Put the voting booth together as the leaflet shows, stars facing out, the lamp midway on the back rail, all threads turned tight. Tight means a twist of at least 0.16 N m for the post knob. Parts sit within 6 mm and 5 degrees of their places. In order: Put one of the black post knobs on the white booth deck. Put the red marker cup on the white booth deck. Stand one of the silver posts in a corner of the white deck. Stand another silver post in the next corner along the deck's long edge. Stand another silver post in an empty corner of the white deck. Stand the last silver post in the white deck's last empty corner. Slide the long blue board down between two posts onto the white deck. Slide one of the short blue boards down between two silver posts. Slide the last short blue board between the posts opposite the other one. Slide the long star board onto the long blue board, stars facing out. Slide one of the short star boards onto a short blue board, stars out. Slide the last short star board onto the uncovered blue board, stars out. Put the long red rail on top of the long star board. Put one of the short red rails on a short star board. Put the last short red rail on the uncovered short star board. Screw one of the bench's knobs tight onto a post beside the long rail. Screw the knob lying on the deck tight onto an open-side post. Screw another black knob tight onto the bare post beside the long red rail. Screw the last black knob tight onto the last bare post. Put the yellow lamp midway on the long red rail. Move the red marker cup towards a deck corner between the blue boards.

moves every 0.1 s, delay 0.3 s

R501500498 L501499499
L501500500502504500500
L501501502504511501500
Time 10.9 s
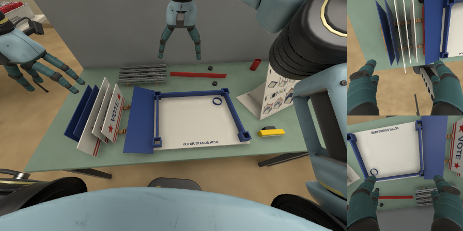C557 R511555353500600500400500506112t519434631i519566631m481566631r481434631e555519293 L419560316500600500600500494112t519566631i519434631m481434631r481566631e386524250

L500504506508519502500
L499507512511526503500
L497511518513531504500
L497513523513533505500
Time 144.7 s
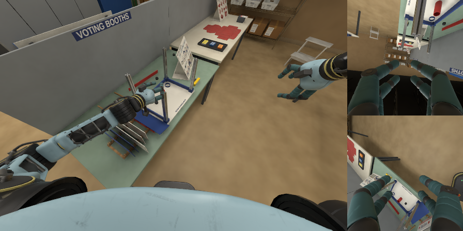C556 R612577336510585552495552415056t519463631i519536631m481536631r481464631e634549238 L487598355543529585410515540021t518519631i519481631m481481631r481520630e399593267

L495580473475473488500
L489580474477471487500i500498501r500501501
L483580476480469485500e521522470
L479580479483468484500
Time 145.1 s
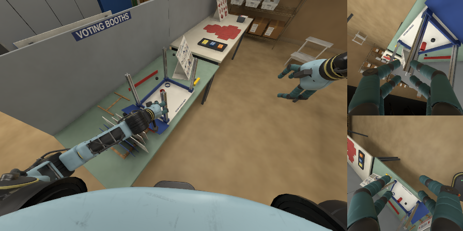C556 R612577335510585552495552415056t519463631i519536631m481536631r481464631e634549238 L488623347528555579407534510018t518517631i519483630m481484630r481518630e408604264

L475580482486467483500
L472578486489468483500
L473574491491470484500
L476566497493473485500
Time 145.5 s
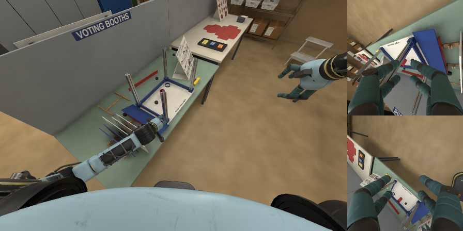C556 R612577336510585552495552415056t519463631i519536631m481536631r481464631e634549238 L484649339514569571417547470021t518518631i519481631m481482631r481519631e415611254

L484554502496479488500
L490542505497484491500
L495526504
hold
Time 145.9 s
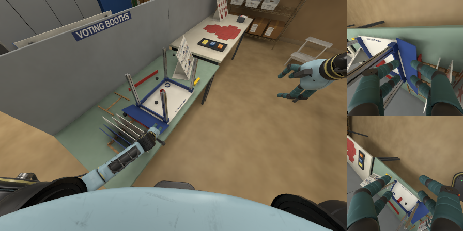C556 R612577336510585552495552415056t519463631i519536631m481536631r481464631e634549238 L475676336503576565445556438021t518518631i519481631m481482631r481519631e422616246

hold
hold
hold
hold
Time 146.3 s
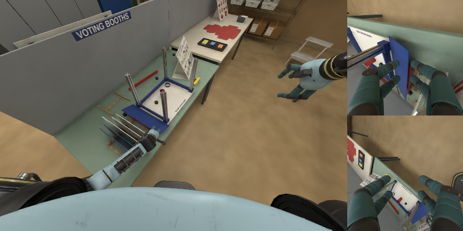C556 R612577336510585552495552415056t519463631i519536631m481536631r481464631e633549238 L473685337501577564455557431021t518518631i519481631m481482631r481519631e428618245

hold
hold
L499499501
hold
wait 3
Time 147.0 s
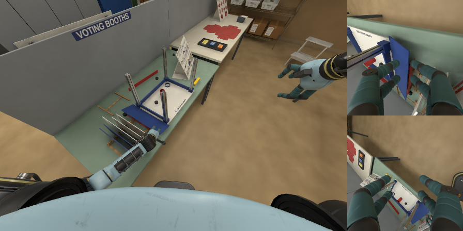C556 R612577336510585552495552415056t519463631i519536631m481536631r481464631e634549238 L473685338501577564455557431021t518518631i519481631m481482631r481519631e428618245

L500508502
L500515506
L500522508
L500523509
L500522509
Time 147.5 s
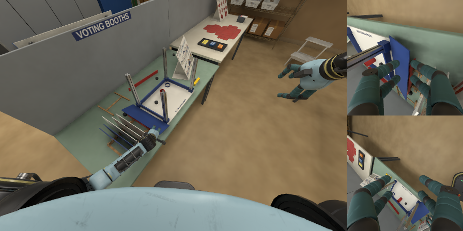C556 R612577336510585552495552415056t519463631i519536631m481536631r481464631e634549238 L473685338501577564455557431021t518518631i519481631m481482631r481519631e428618246

L501519508
L502514509
L504509509
L505506510
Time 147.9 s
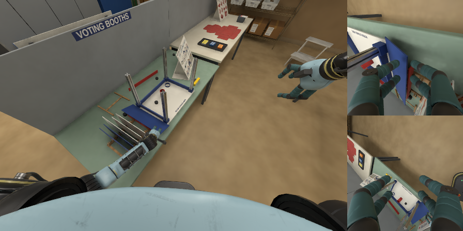C556 R612577336510585552495552415056t519463631i519536631m481536631r481464631e634549238 L474692341501577564455557431021t518518631i519481631m481482631r481519631e432619249

L506504509
L504503506
hold
hold
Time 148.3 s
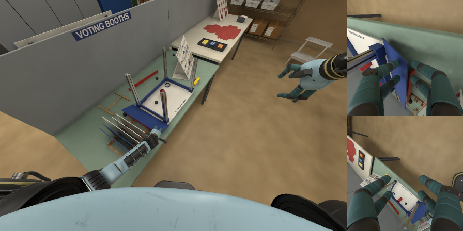C556 R612577336510585552495552415056t519463631i519536631m481536631r481464631e634549238 L475697345501577564455558431021t518518631i519481631m481482631r481519631e436619253

hold
hold
hold
Lt500495500i500505500m500505500r500496500
hold
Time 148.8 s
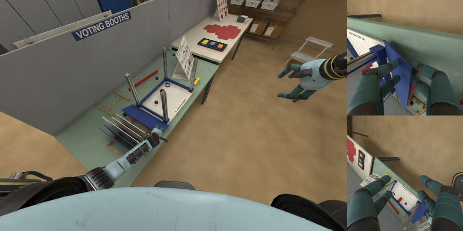C556 R612577336510585552495552415056t519463631i519536631m481536631r481464631e634549238 L476697346501577564455557431021t518518631i519481631m481482631r481519631e438619255

Li500505500r500496500
Lt500495500i500499500m500505500r500496500
Lt500495500m500505500r500496500
Lm500505500r500495500
Lt500495500m500505500r500495500
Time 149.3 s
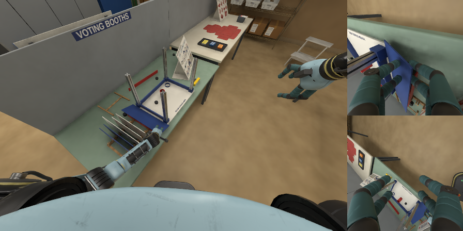C556 R612577336510585552495552415056t519463631i519536631m481536631r481464631e633549238 L476697346501577564455557431015t518514631i519483632m481486631r481516631e438619255

Lt500495500m500505500r500501500
Lt500495500m500500499
Lt500499499i500506498m500505498r500494498
Lt500497497i500512496m500510495r500487495
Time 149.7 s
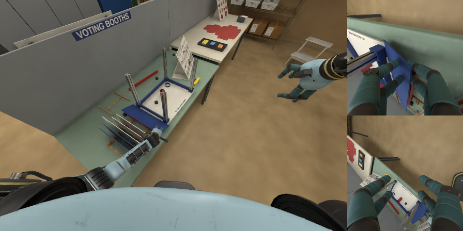C556 R612577336510585552495552415056t519463631i519536631m481536631r481464631e634549238 L476697346501577564455557431011t518509631i519482632m481491631r481512631e438619255

Lt500493495i500517493m500516492r500482492
L499499499i500517493m500516492r500482492
L502496499i500515494
L506492498m500514493r500484493
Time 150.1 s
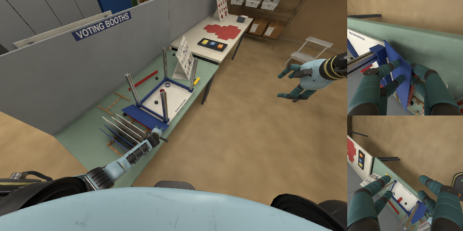C556 R612577336510585552495552415056t519463631i519536631m481536631r481464631e633549238 L476697346501577564455557431005t518505630i519483631m481492631r481512631e438619255

L512491495
L518493490i500513495
L524496485
L529498480t500497499i500507498m500509496r500489496e513502493
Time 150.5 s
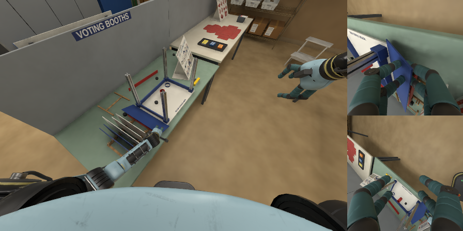C556 R612577336510585552495552415056t519463631i519536631m481536631r481464631e634549238 L477696346501577564456558431002t518504629i519486630m481493630r481511631e438619255

L532499478
L533499477
L533499477r500489495
L532499477t500495498i500509496m500511495r500487494
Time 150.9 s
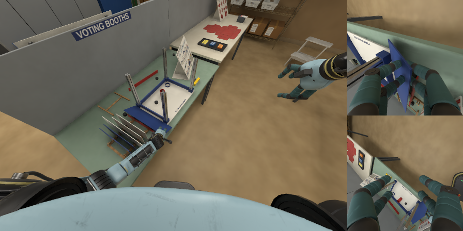C556 R612577336510585552495552415056t519463631i519536631m481536631r481464631e634549238 L483695343501577564455558431002t518504629i519487630m481493630r481510631e441619252

L527500480t500496498i500507497m500510496r500489495
L521502482t500495498i500509497m500511495r500487495
L514506485t500494497i500511496m500513494r500486494
L510508488t500495498i500509497m500512495r500488495
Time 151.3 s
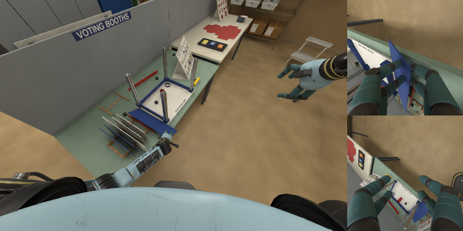C556 R612577336510585552495552415056t519463631i519536631m481536631r481464631e633549238 L494695336501577564455558431002t518505630i519486630m481493630r481510631e446620249

L506506492t500495497i500511495m500513493r500486493
L502504495499501500500t500494497i500512495m500514493r500484492
hold
Lr500483492
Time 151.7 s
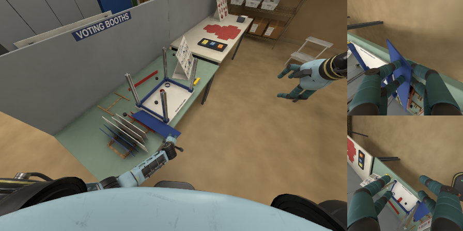C556 R612577336510585552495552415056t519463631i519536631m481536631r481464631e633549238 L500696331501577564456558431002t519505630i519486630m481493630r481511631e450620248

L499500499500500500500
hold
hold
hold
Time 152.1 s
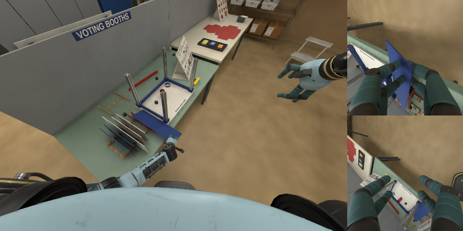C556 R612577336510585552495552415056t519463631i519536631m481536631r481464631e633549238 L501697330501577564455557431002t519505630i519487630m481494630r481511631e451620247

Lt500497498i500506498m500507497r500491496
Lt500501500i500499500m500499500r500501500
Lt500502500i500498500m500498500r500502500
Lt500504500i500496500m500496500r500503500
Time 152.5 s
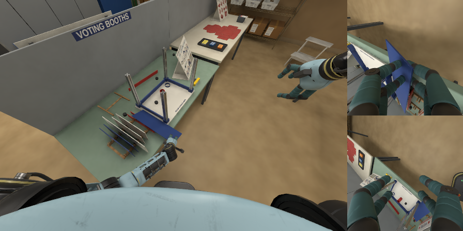C556 R612577336510585552495552415056t519463631i519536631m481536631r481464631e633549238 L501697330501577564455558432002t519505630i519487630m481494630r481511631e451620247

Lt500510500i500492500m500490500r500506499
Lt500511501i500490501m500489501r500507499
Li500494501m500492501r500504500
Li500500501
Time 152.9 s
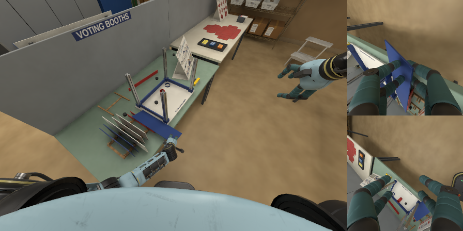C556 R612577336510585552495552415056t519463631i519536631m481536631r481464631e633549238 L501697330501577564455558431008t519508630i519484630m481491630r481514632e451620247

L495499502499501498500i500505500
L487499506497503496500r500499500
L480499511495505494500i500503500
L476499513494507493500
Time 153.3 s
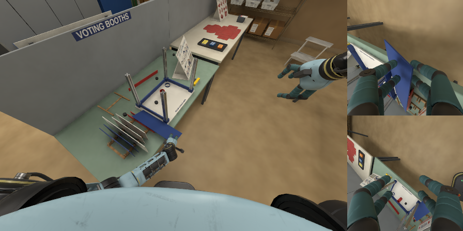C556 R612577336510585552495552415056t519463631i519536631m481536631r481464631e633549238 L501697330501577564455557431024t519518631i519477631m481482631r481519631e451620247

L474498515493507492500
L473498515493507491500
L473498514493507491500
L474498514493508491500
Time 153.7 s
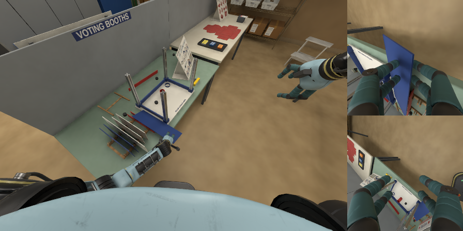C556 R611577336510585552495552415056t519463631i519536631m481536631r481464631e633549238 L496697333509580559455556431021t519518631i519481631m481482631r481519631e445620249

L474499514493508492500
L475499514493507492500
L479499512495506494500
L486498507
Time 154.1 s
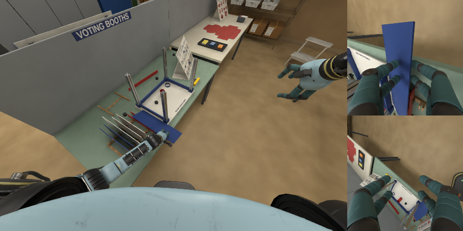C556 R612577336510585552495552415056t519463631i519536631m481536631r481464631e634549238 L488697337521583552455555430021t519518631i519481631m481482631r481519631e434618254

hold
L497499500499500499500
hold
hold
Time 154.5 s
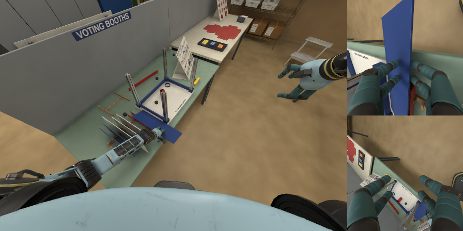C556 R612577335510585552495552415056t519463631i519536631m481536631r481464631e634549238 L482697341529584546454554430021t519518631i519481631m481482631r481519631e427615260

hold
Lt500496500i500505500m500505500r500495500
hold
Lt500496500i500505500m500505500r500495500
Lt500496500i500505500m500505500r500495500
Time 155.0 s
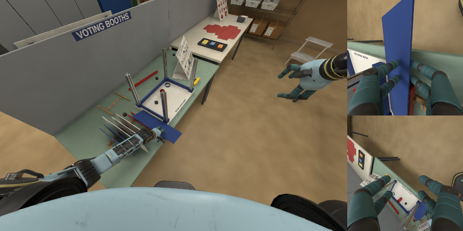C556 R612577336510585552495552415056t519463631i519536631m481536631r481464631e634549238 L482697341530584545454554429021t519518631i519481631m481482631r481519631e426614261

Lt500496500i500505500m500505500r500495500
L499500499t500496500i500505500m500505500r500495500
Li500505500m500501500r500494500
Lt500495498i500509496m500510496r500491496
